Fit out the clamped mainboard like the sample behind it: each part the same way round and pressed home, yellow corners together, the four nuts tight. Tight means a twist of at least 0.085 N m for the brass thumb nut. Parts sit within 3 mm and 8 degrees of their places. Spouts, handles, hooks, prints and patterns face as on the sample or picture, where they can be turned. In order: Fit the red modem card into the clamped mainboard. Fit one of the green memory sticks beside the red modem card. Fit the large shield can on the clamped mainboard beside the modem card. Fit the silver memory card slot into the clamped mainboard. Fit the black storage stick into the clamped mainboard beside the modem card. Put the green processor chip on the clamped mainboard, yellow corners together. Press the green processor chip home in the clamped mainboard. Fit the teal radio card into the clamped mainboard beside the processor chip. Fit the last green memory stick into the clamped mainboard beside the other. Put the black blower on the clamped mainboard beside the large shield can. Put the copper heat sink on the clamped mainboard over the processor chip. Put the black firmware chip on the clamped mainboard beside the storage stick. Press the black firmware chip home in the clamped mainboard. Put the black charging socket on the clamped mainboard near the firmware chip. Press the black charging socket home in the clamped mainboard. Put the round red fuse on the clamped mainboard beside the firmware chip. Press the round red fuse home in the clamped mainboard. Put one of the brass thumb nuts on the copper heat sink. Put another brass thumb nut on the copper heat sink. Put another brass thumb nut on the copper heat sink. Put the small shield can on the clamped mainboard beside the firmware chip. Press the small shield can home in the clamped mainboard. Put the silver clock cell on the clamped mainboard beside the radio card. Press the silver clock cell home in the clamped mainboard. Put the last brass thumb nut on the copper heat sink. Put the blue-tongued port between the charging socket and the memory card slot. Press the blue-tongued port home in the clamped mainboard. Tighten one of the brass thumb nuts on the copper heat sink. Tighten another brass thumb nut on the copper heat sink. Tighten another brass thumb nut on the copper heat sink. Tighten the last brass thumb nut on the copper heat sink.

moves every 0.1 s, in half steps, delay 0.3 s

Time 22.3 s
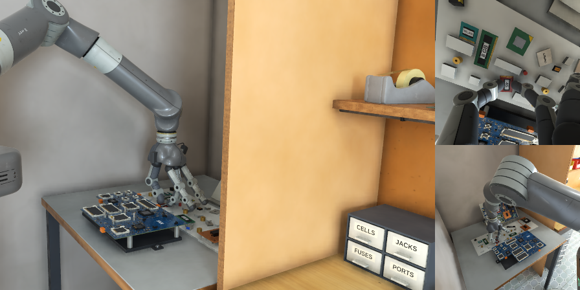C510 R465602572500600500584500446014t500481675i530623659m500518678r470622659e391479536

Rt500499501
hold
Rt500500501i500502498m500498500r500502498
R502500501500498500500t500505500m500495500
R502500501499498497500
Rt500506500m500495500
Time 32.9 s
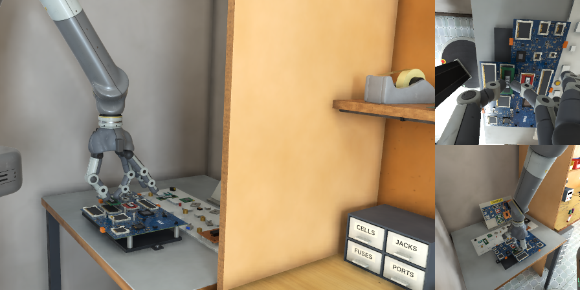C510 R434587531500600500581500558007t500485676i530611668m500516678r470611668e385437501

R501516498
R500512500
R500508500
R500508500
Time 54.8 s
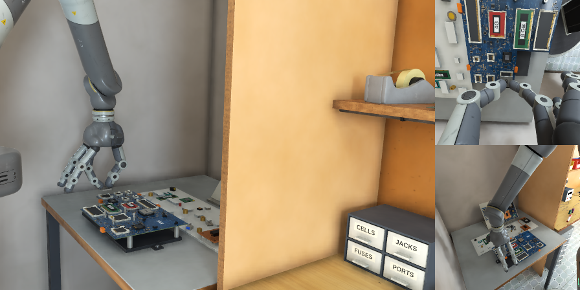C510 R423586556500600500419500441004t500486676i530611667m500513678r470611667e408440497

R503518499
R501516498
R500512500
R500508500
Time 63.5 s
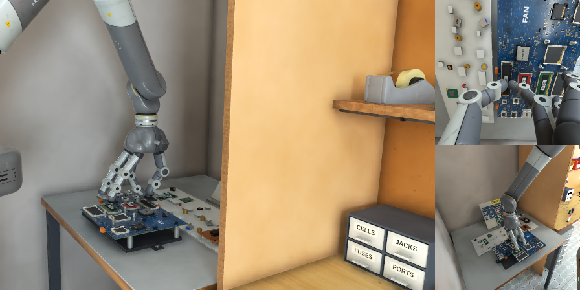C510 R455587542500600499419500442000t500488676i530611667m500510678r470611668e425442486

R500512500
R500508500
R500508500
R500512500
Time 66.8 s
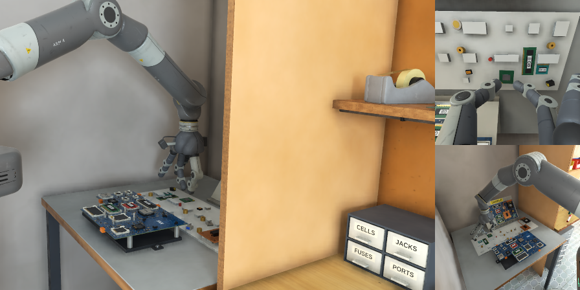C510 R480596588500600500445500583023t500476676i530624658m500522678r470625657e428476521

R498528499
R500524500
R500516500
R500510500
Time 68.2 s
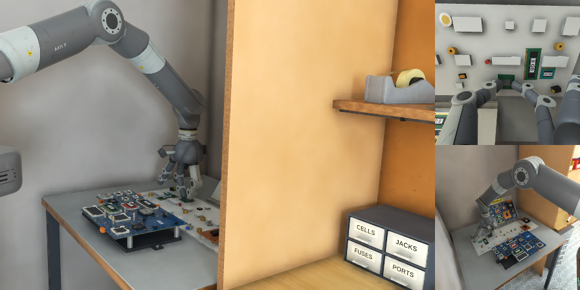C510 R479602588500600500444500583016t500479676i530624658m500518678r470625657e429480522

R500502500t500502499i500499501m500497498r500496503
Ri500498502r500495505
Ri500497502r500494505
Rr500495504
hold
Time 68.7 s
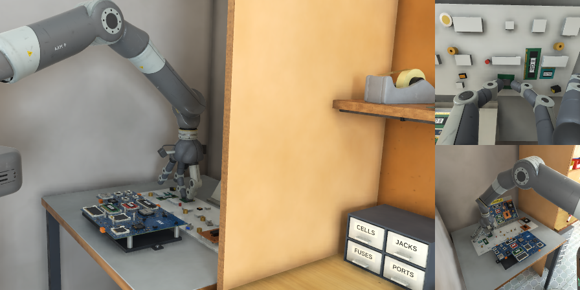C510 R479602588500600500444500583014t500480676i530623658m500517679r470624658e429480522

R500498500i500496503r500497502
R500484500500506500500
R498462496501518498500
R490438479501544498500
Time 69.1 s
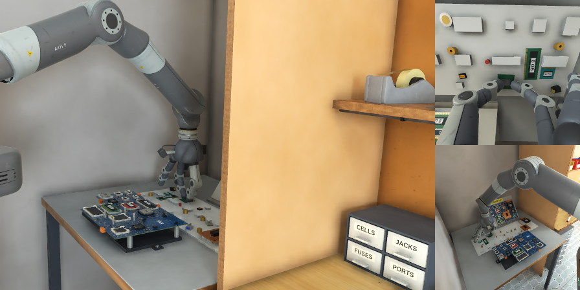C510 R479602588500600500444500583014t500480676i530620661m500517678r470617663e429480522

R480422461500572500500
R470426435499594502500
R459440416499608502500
R454458406500612500500
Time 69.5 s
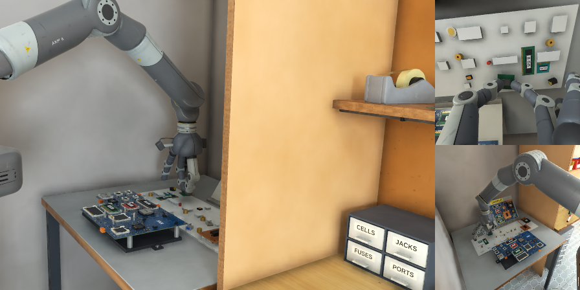C510 R478593585501600500466500594014t500480676i530616664m500517678r470616664e423468519

R453472403500614500500e429436473
R455486404499614502500
R454494406499612502500
R454498406499612502500
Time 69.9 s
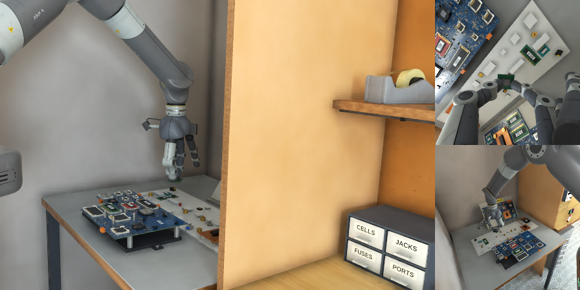C510 R470581569501600501535499594014t500480676i530616664m500517678r470616664e412454513

R453502403499612502500
R453510403496612502500
R453516400496612502500e449484491
R451520399499608502500e453488491
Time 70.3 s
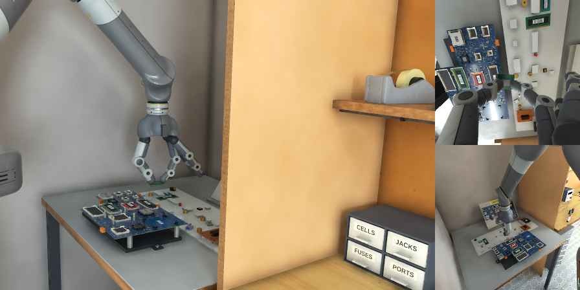C510 R460579548501600501594499533014t500480676i530616664m500517678r470616664e398444507

R452524402500600500500e465490492
R463526421497576501500
R474522448497550501500
R487514475497526501500
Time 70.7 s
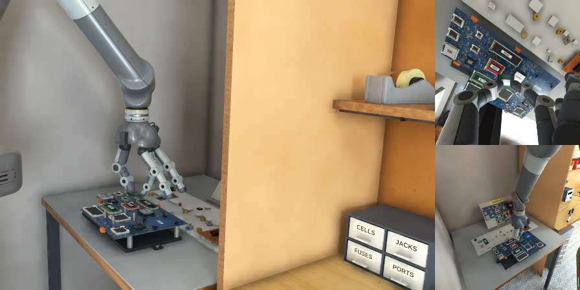C510 R450582526500600501587500451014t500480676i530616664m500517678r470616664e388439503

R497504493
R501500498
R500500500500498500500
R500500500
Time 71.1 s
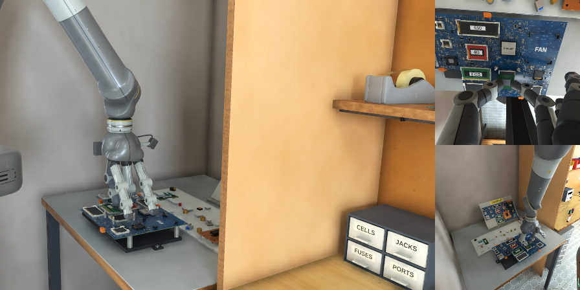C510 R443587514500600500558500419014t500480676i530616664m500517678r470616664e385438503

hold
hold
R501508498
R501514498
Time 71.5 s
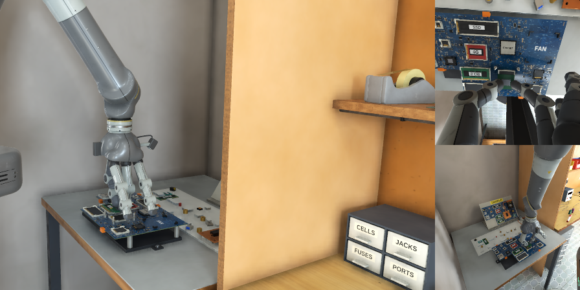C510 R444587513500600500559500419014t500480676i530616664m500517678r470616664e385438503

R503516499
R502516501
R500512500
R500506500
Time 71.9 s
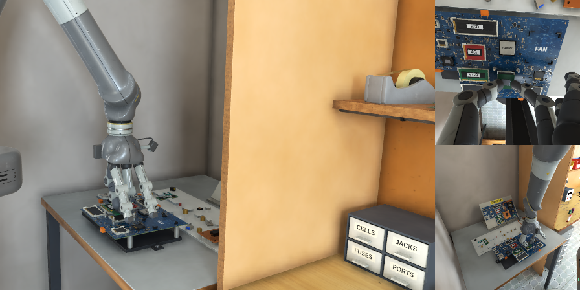C510 R444589513500600500559500419014t500480676i530616664m500517678r470616664e386439504

R500504500
R500506500
hold
hold
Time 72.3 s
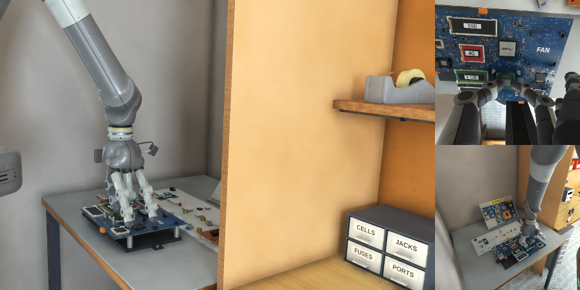C510 R444591513500600500559500419014t500480676i530616664m500517678r470616664e388441506

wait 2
Rt500501499i500502499m500498499r500502499
R500498500t500499500i500506496m500502500r500506495
Rt500498500i500508494m500504500r500508493
Rt500498500r500507494
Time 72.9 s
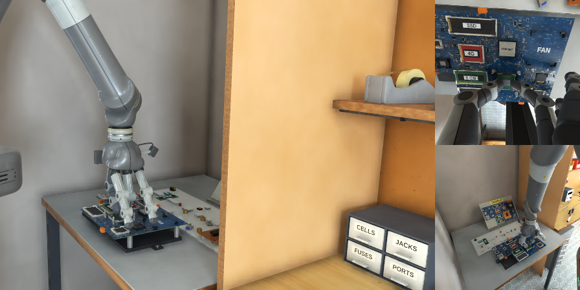C510 R444592513500600500559500419014t500480676i530617664m500517678r470616664e388441506

Rt500498500
Ri500502498
hold
R500498500
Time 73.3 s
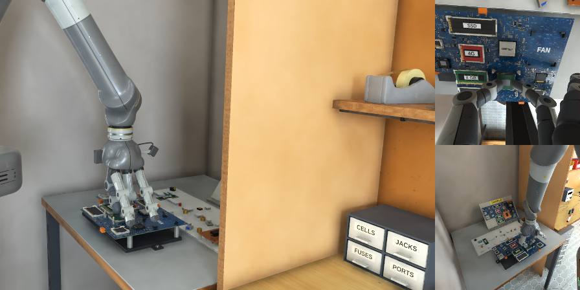C510 R444591513500600500559500419019t500478676i530624658m500520678r470625657e388441506

R498494499
R498492499
R500494500
hold
hold
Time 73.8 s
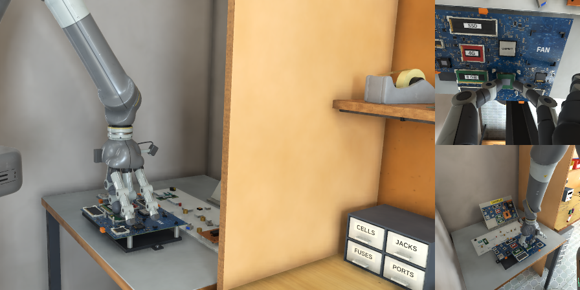C510 R444590513500600500559500419020t500477676i530625657m500521678r470625657e387440506

hold
R497498501t500504500m500496500
Rt500505500m500495500
R500500500t500505500m500495500
R500506500t500505500m500495500
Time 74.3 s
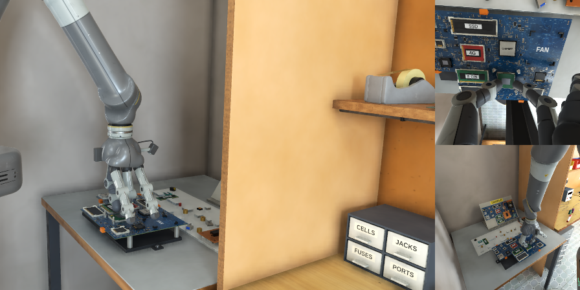C510 R444590513500600500559500419020t500477676i530625657m500521678r470625657e387440505

R500510500t500505500m500495500
R500512500t500505500m500495500
R500512500t500505500m500495500
R500518500t500506500m500495500
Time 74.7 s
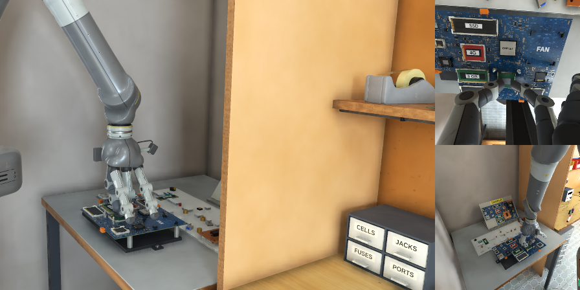C510 R444590513500600500559500419010t500482676i530625657m500515678r470625657e387440506

R501524498m500495500
R502528497t500505500m500499500
R502530497t500502499i500499501m500497499r500499501
Ri500497503r500497503
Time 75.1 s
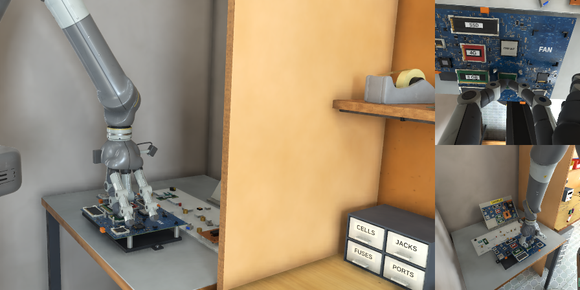C510 R443591514500600500559501419002t500486676i530625657m500511678r470625657e388441506

Ri500495504r500495504
Ri500496503r500495504
R501526498t500502500i500499501r500498502
R501514498t500501500i500502498m500499500r500501499
